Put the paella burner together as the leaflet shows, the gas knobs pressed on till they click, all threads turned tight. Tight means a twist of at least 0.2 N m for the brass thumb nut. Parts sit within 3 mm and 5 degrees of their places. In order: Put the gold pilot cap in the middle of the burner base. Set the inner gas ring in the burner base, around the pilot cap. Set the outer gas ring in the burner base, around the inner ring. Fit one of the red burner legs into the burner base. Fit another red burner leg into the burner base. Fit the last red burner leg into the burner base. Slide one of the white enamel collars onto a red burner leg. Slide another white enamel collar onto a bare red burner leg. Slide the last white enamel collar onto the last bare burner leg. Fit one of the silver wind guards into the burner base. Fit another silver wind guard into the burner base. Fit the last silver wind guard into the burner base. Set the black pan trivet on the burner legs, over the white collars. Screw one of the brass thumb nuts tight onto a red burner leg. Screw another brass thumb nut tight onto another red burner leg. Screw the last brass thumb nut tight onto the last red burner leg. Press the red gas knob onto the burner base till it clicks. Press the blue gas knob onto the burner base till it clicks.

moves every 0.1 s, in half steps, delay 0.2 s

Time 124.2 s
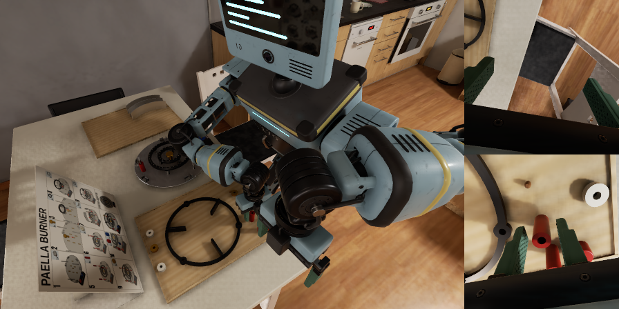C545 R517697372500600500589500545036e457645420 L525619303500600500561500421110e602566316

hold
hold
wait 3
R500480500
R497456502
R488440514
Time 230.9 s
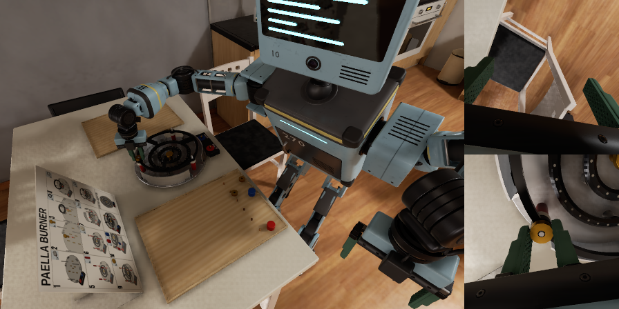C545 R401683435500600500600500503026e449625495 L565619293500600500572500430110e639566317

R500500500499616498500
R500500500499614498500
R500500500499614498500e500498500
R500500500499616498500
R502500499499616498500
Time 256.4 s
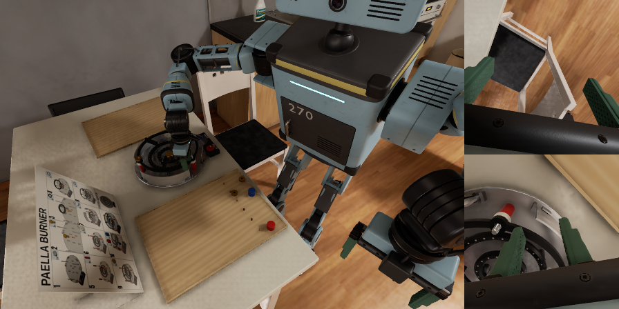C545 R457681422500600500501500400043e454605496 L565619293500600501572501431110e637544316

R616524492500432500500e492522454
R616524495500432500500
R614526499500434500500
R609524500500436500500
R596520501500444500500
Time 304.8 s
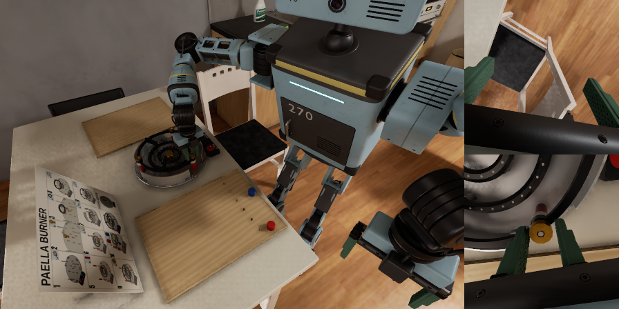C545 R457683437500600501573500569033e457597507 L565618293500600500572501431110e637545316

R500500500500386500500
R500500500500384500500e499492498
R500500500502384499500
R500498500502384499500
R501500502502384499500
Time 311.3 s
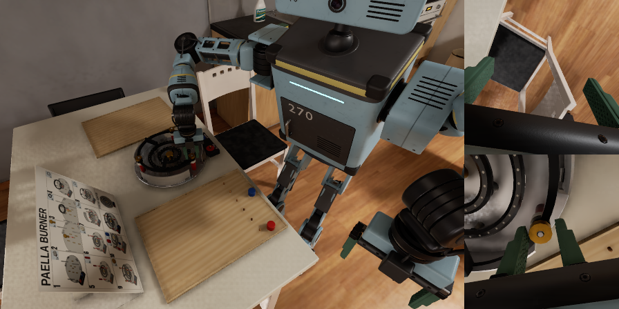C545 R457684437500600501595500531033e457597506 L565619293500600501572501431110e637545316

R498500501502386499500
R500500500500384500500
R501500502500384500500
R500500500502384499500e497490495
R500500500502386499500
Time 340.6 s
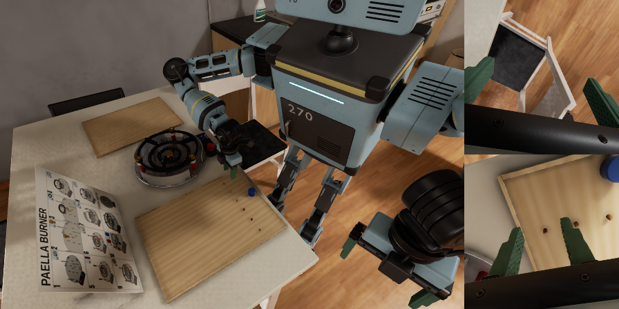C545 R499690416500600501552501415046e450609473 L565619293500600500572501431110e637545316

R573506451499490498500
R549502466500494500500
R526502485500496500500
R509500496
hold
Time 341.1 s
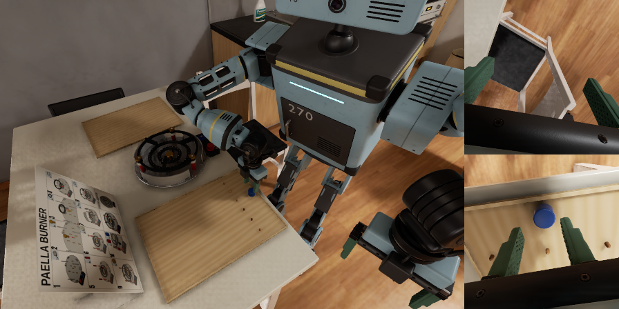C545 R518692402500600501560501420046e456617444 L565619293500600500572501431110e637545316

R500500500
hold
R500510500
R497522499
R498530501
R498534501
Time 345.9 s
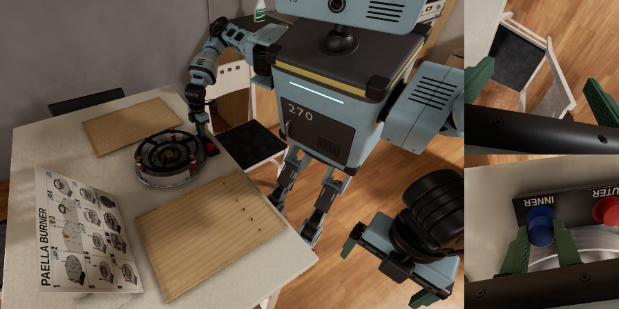C545 R461690486500600501561500421029e491593543 L565619293500600500572501431110e637545316

R500506500
R500508500
R500510500
R500510500501500502500
R500510500
R500510500
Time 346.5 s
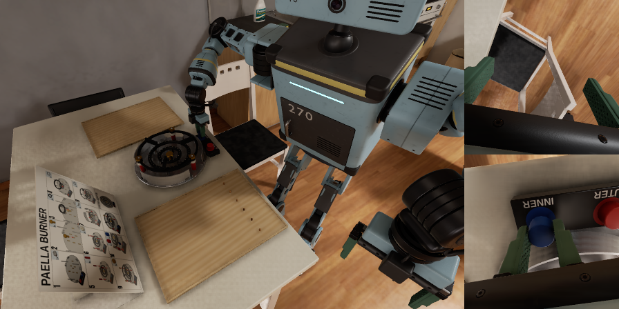C545 R461692486500600501561500421029e490594542 L565619293500600500572501431110e637545316

R500510500
R500510500
R500510500
R499510498
R499510498
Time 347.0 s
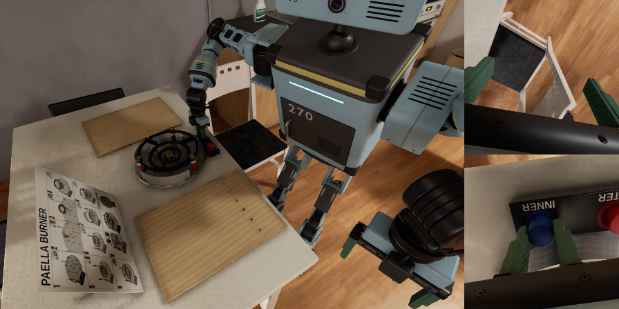C545 R461695486500600501561501421029e488594541 L565618293500600500572501431110e637545316

R499508498
R500508500
R500512500
R500518500e486498490
Re481494487
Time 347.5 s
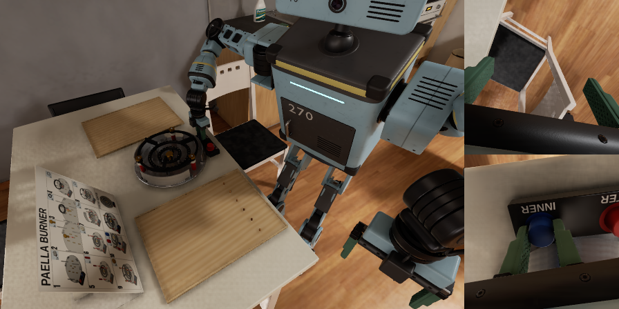C545 R461697486499600501561501421029e487594540 L566618293499600500572501431110e637545316

R499516498
hold
hold
hold
R500504500
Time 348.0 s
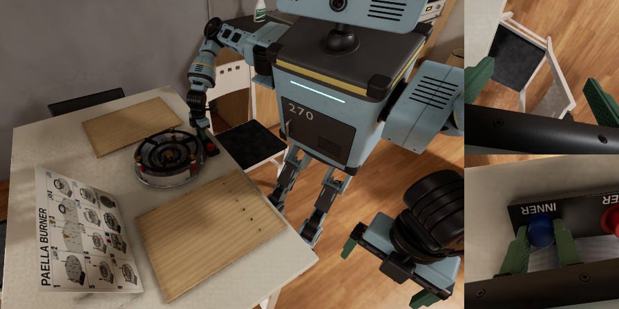C545 R461698486499600502561502421029e485593539 L566619293500600501572501431110e637545316

R500498500
R502496499
hold
hold
hold
R500500500
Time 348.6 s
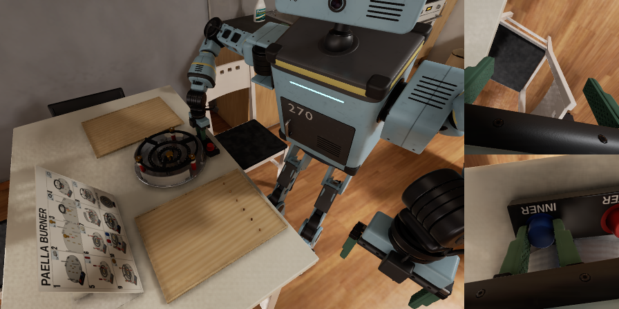C545 R461698486499600501561501421029e485593539 L565618293500600500572501431110e637545316

hold
hold
hold
R500500500500500500511
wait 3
R500498500
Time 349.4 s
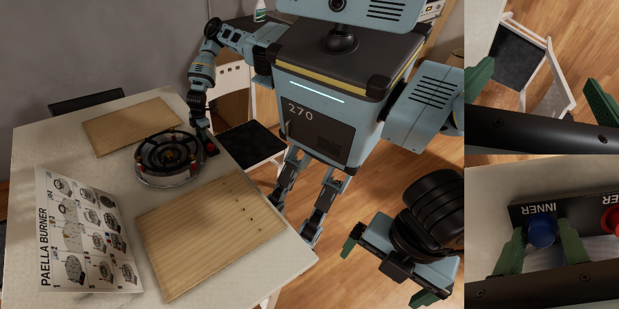C545 R461697486499600501561501421040e485593539 L565618293500600500572501431110e637545316

R499482503
R496462508500500500517
R478448532
R460438562500500500533e563482534
R449436581e566484532
R446436586500500500521e556482524
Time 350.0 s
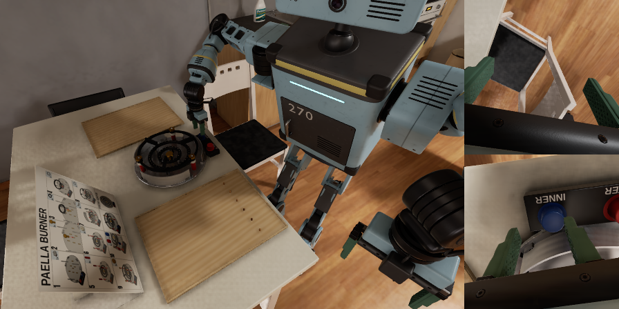C545 R457688491499600501561501421061e491590543 L565619293500600501572501431110e637545316

R441434587e544486518
R441436587500500500517e530492511
R445438585e519494506
R449440581502500499507e508496502
R460452565
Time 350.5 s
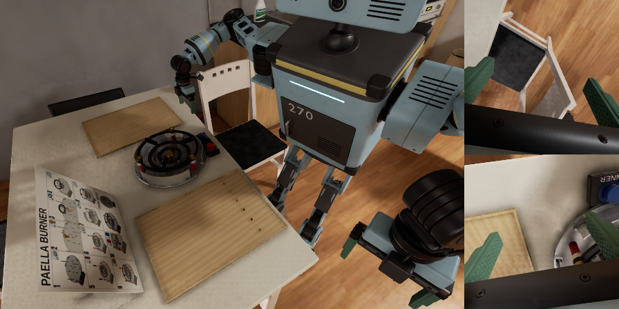C545 R443670515499600500561500421104e505586549 L565618293500600501572501431110e637545316

R472468544
R484484523
R495496506
hold
R500500500
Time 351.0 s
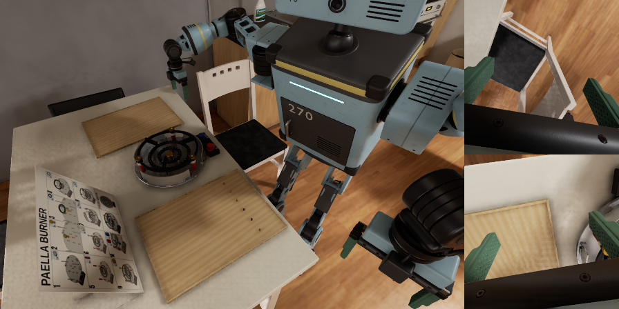C545 R435660528500600501561500421110e506585549 L565618293500600500572501431110e637545316

hold
hold
hold
hold
hold
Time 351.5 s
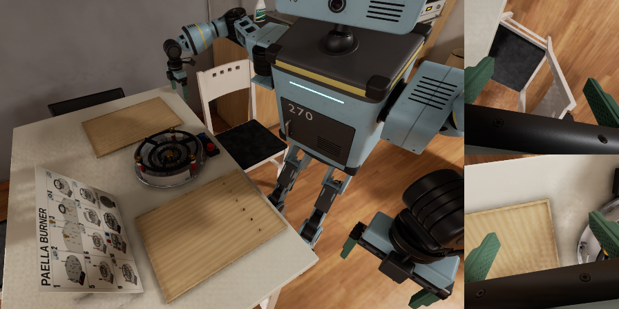C545 R435660528500600501561501421110e506585549 L565619293500600500572501431110e637545316

hold
hold
hold
hold
hold
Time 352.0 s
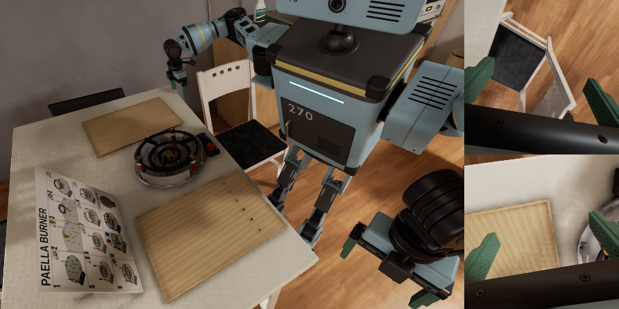C545 R435660528500600501561501421110e506585549 L565619293500600500572501431110e637545316

done
